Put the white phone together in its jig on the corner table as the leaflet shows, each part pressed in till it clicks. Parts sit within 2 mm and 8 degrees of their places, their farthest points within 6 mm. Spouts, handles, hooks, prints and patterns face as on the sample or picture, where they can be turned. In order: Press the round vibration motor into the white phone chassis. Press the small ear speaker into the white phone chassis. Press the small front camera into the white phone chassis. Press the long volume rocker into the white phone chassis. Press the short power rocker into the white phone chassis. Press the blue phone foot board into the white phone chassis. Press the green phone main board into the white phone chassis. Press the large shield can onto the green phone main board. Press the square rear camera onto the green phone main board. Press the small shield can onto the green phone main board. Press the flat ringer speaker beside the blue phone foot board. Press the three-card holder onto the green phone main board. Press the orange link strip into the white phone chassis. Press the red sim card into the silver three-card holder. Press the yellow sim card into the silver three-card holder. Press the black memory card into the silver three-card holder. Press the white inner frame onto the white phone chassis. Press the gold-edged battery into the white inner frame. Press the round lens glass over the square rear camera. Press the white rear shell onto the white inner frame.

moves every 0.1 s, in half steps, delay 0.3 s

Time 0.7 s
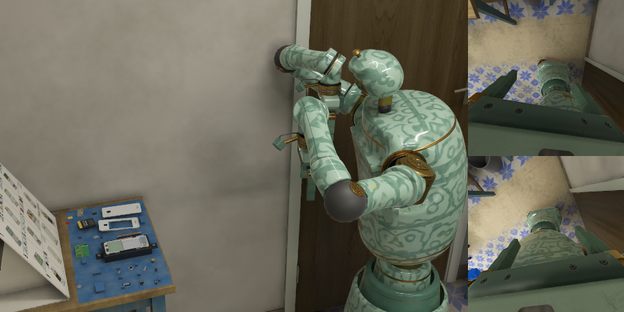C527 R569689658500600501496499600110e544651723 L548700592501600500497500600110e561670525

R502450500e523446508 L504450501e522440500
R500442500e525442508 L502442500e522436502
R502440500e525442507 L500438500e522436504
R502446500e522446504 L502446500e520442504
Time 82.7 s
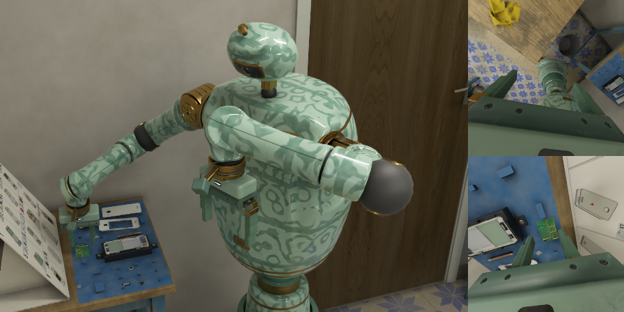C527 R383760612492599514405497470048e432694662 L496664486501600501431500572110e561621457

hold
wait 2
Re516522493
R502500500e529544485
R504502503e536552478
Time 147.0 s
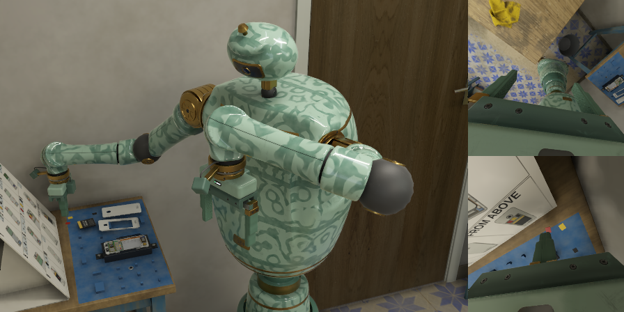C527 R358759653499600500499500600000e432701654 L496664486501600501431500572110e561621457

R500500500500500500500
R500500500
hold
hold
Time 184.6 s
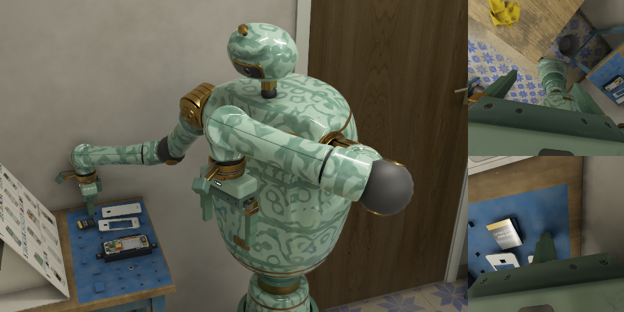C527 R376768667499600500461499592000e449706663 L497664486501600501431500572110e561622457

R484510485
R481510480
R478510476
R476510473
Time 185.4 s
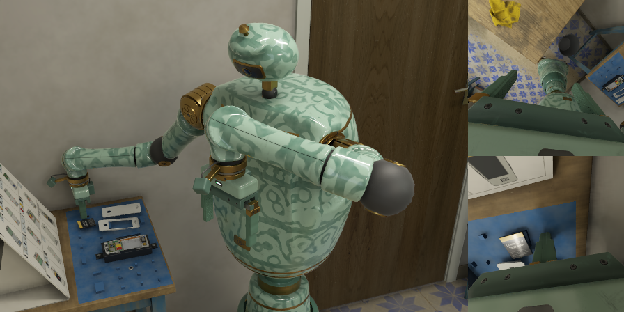C527 R370767661499600501461499592000e444706660 L497664486501600501431500572110e561622457

R476510475
R478510476
R483510473
R490510468
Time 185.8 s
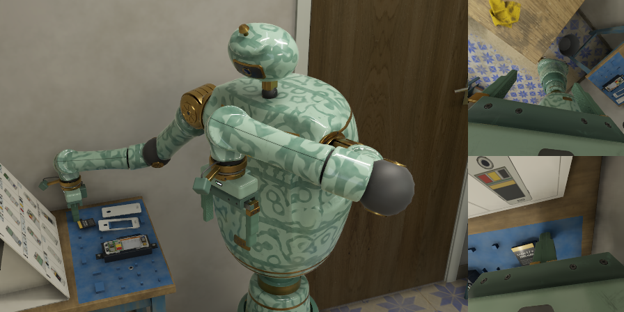C527 R365767657499600501461499592000e439705656 L497664486501600501431500572110e561622457

R498510465
R506510465
R512510466
R512510466
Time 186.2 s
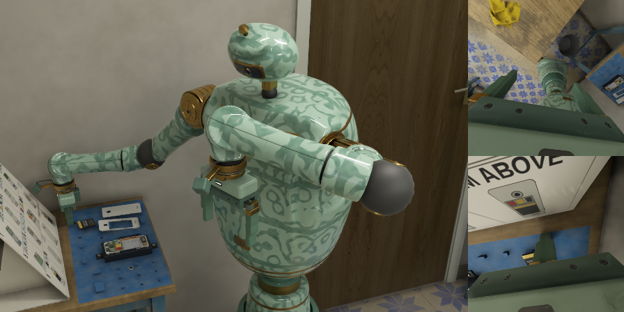C527 R361767651498600501461499592000e435705653 L497664486501600501431500572110e561622457

R512510466
R512512466
R514512466
R514510466
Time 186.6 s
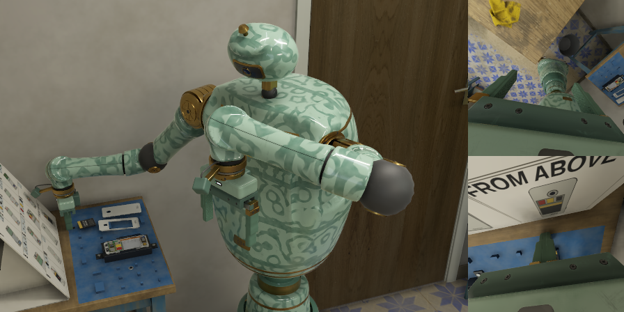C527 R363767645498600501461499592000e436707651 L497664486501600501431500572110e561622457

R514512466
R512510466e509514481
R512510466
R512512466
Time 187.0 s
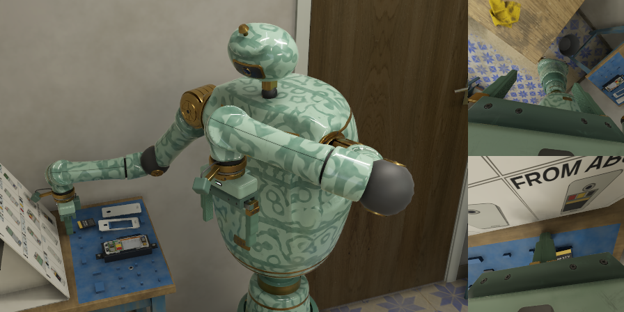C527 R365767638498600501461499592000e438709650 L497664486501600501431500572110e561622457

R514512466
R516512466
R521512471
R526512478
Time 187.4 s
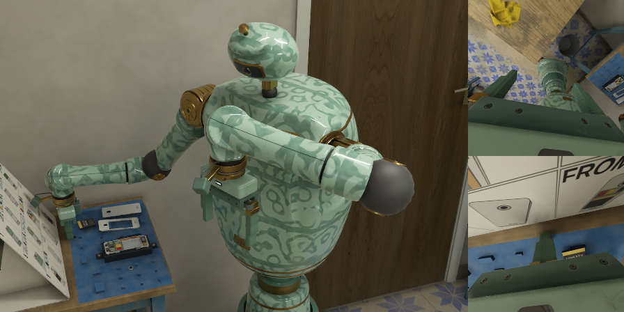C527 R367767631498600501461498592000e439711647 L497664486501600501431500572110e561621457

R533512488
R538510494
R538510501
R538510503
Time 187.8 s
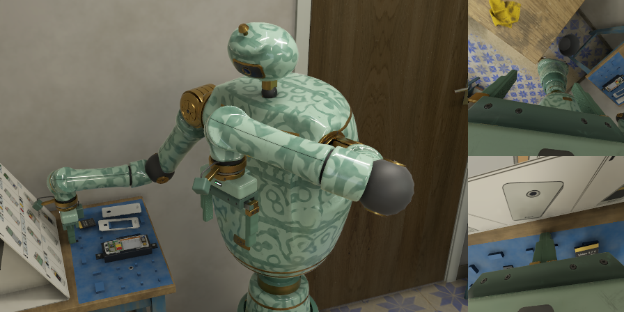C527 R371767626498600501461499592000e442713646 L497664486501600501431500572110e561621457

R538510503
R538512501
R538512503
R538512503
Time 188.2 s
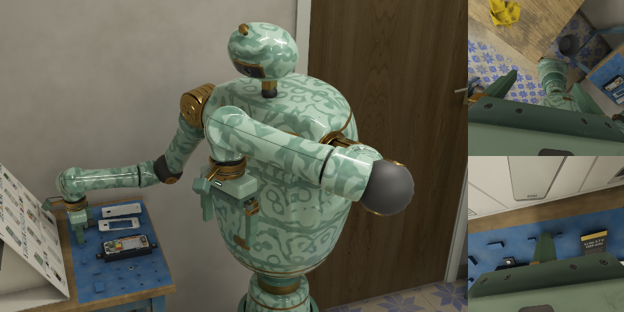C527 R378768626498600500461499592000e448715648 L497664486501600501431500572110e561621457

R538512503
R540512503
R540512505
R538512505
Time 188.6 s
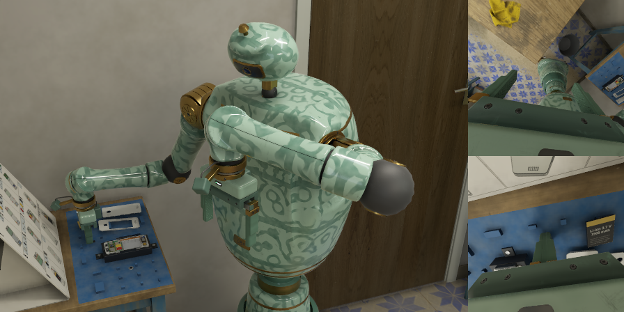C527 R384768626498600500461499592000e454716651 L497664486501600501431500572110e561621457

R537512509
R537512511
R536512515
R533512518e533504508
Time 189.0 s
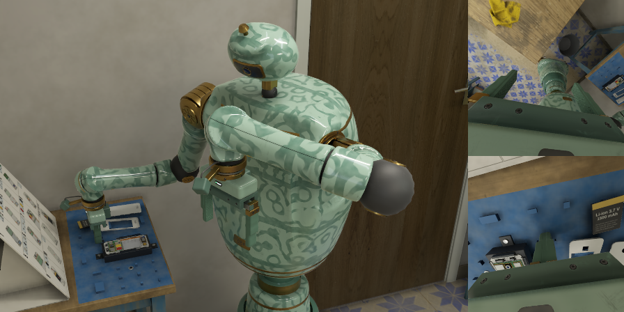C527 R391768626498600500460499592000e460717653 L497664486501600501431500572110e561621457

R528510523
R525510529
R523510531
R523510531
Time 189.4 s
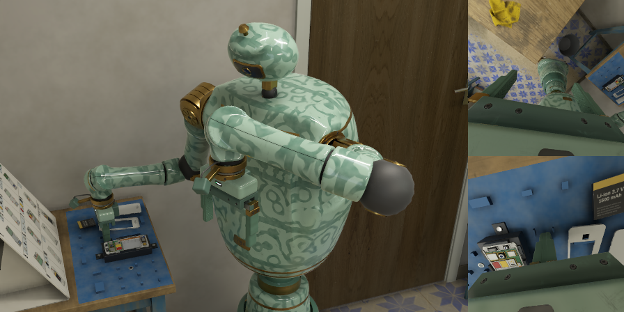C527 R398768629498600499460500592000e466717656 L497664486501600501431500572110e561622457

R526510525
R531510520
R534510516500502498500
R536510515
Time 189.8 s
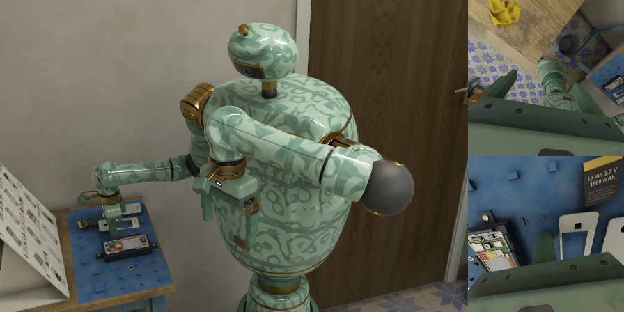C527 R402768634498600499460500592000e471716659 L497664486501600501431500572110e561622457

R536510513500502498500
R536510513500502498500
R536510515500504498500e539500499
R536510515
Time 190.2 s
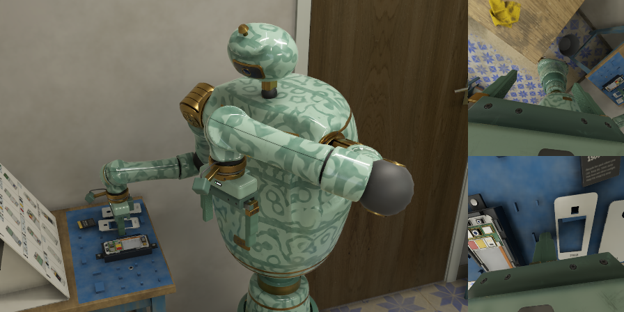C527 R408768637498600499461500592000e477715661 L497664486501600501431500572110e561622457

R536510513
R536510513500502498500
R536510515
R534510514500502500500
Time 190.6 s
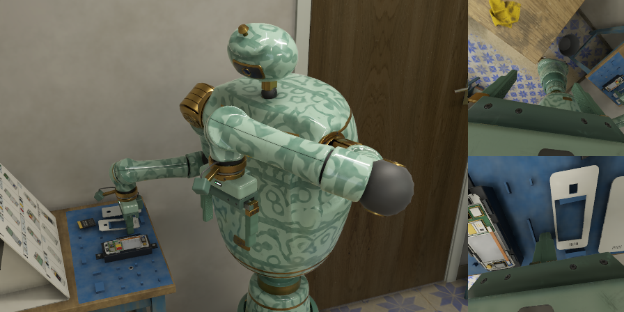C527 R415768639499600499463500593000e484714662 L497664486501600501431500572110e561622457

R534510512500502498500
R532510512500502498500
R528508511500502498500
R525508510
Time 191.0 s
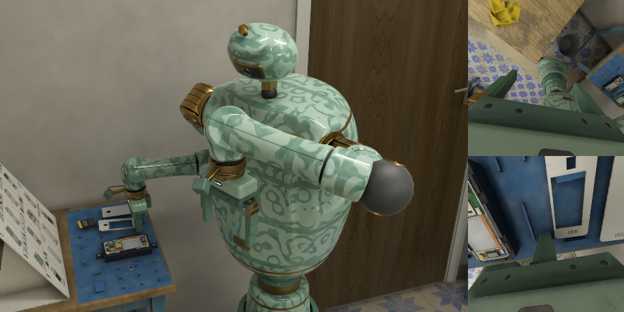C527 R421768641498600499464500593000e491712663 L497664486501600501431500572110e561622457

R519506507500502498500
R515506505
R509504504
R506504503500500500500
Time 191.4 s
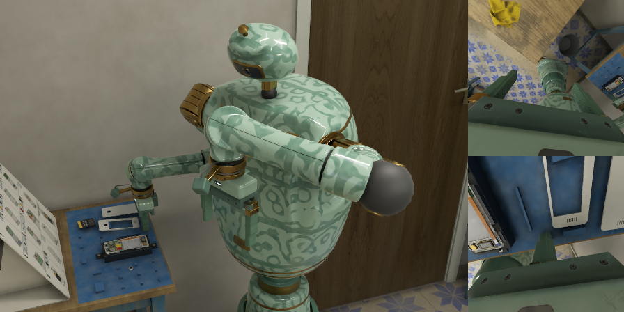C527 R426768643499600499465501594000e497710664 L497664486501600501431500572110e561622457

hold
hold
hold
hold
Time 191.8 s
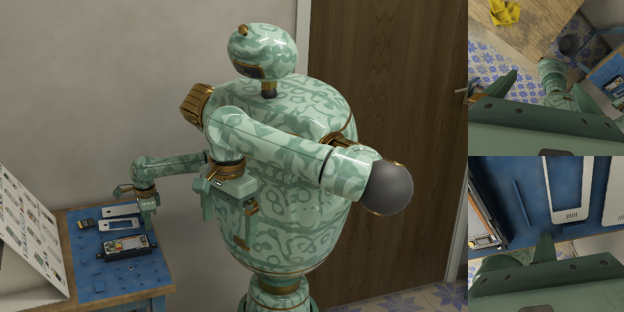C527 R427768643499600499465501594000e498710664 L497664486501600501431500572110e561622457

hold
R502486500
R500470500
R498464500e496492509
R500472500
R502484500
hold
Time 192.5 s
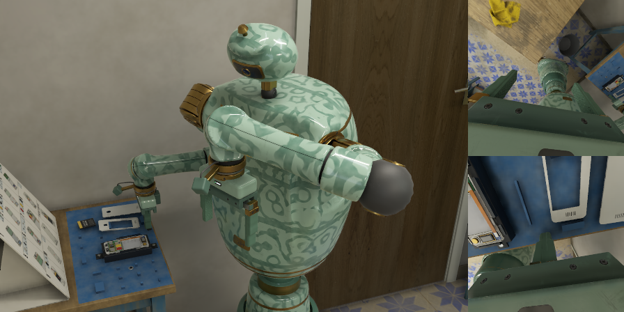C527 R427765643499600499465501594000e498709665 L496664486501600501431500572110e561622457

hold
hold
hold
hold
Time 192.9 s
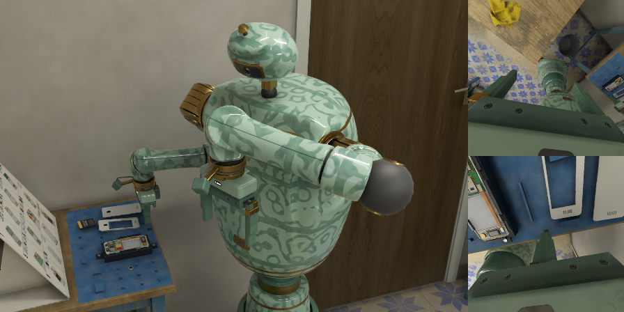C527 R428762643499600499465501594000e498708666 L496664486501600501431500572110e561621457

hold
R494514499500502500500
R489528496500504500500
R492532497
R496524499
R500516500
R500510500
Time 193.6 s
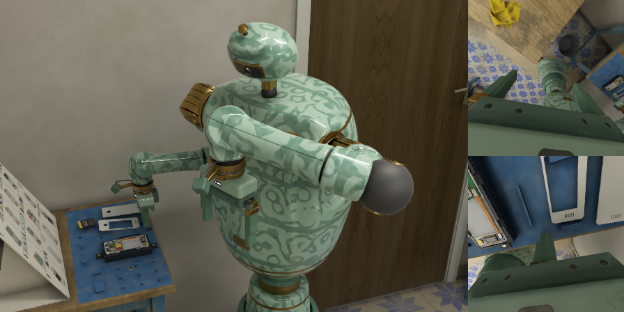C527 R426765642499600499467501594000e497709665 L496664486501600501431500572110e561621457

R502508500
R502510502
R504510503
R508510503
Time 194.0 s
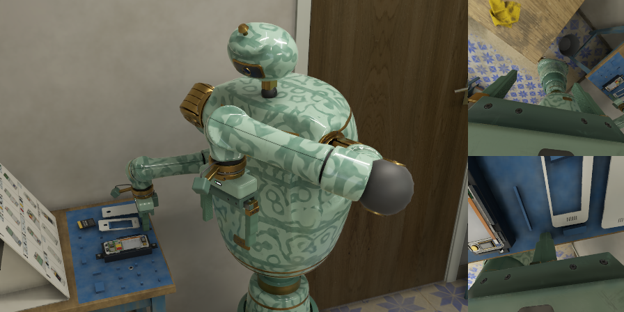C527 R426768642499600499467501594000e497710663 L497664486501600501431500572110e561621457

R511508504
R513508504
R511508506500498498500
R511510506
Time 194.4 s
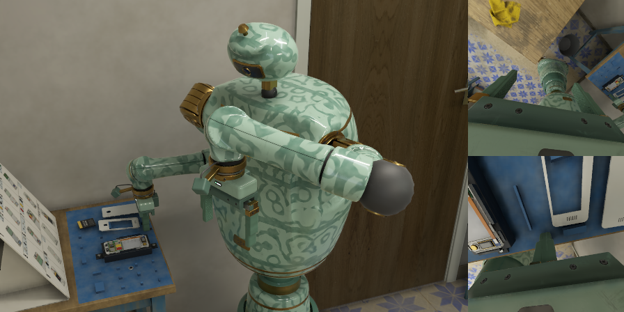C527 R426768642499600499467500594000e497710663 L497664486501600501431500572110e561621457

R511508506
R513508504
R509506504
R506504503
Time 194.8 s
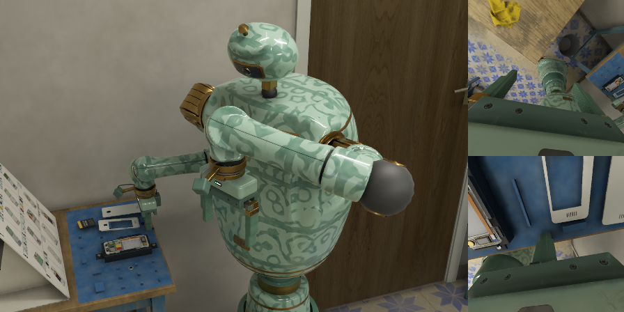C527 R428768643499600499466501594000e499710664 L497664486501600501431500572110e561621457

R504502503e505504495
R502500502
R502498500500498500500
R502494500
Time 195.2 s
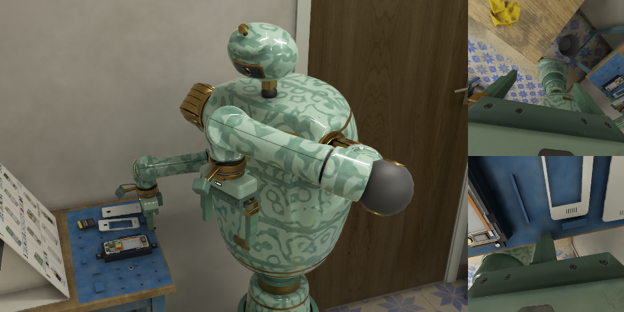C527 R429768643499600499466501594000e500709664 L497664486501600501431500572110e561622457

R515492505
R527492511500500500519
R528498511
R523506508
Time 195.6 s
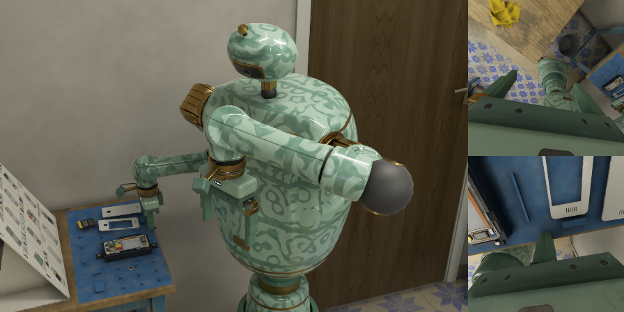C527 R430768644499600499465501594000e501709663 L496664486501600501431500572110e561622457

R511510504
R504510501
R498506500
R494502499
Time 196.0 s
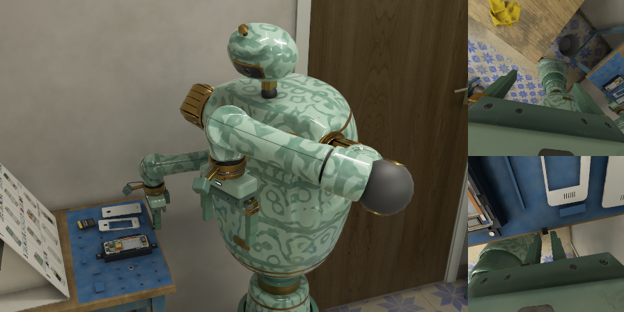C527 R435768645499600499465501594019e506707663 L497664486501600501431500572110e561622457

hold
hold
R498500500500500500490
hold
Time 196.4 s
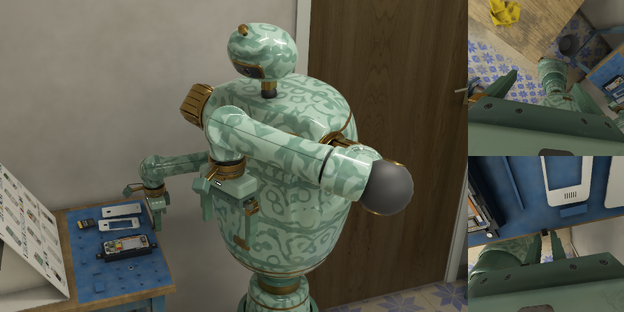C527 R435769645500600499465501594019e506707663 L497664486501600501431500572110e561622457

hold
hold
R498496498
R495474493
